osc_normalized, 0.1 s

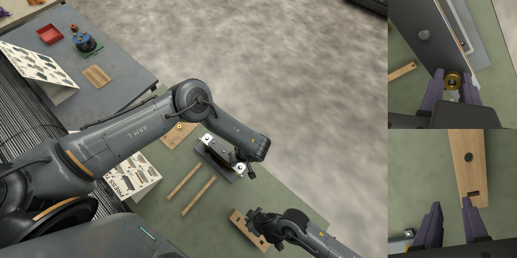R 250 -250 132, 0 0 -100, -99 17 0, 29. L 435 -65 157, 0 0 -100, 66 -75 0, 26. Base. Camera 206 31 939, 30 20 -93, 56 -83 0

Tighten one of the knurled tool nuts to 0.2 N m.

[0.000, 0.000, 0.000, 0.000, 0.000, 0.000, 0.38, 0.000, 0.000, -0.002, 0.004, -0.004, -0.165, 1.00, 0.000, 0.000, 0.000]
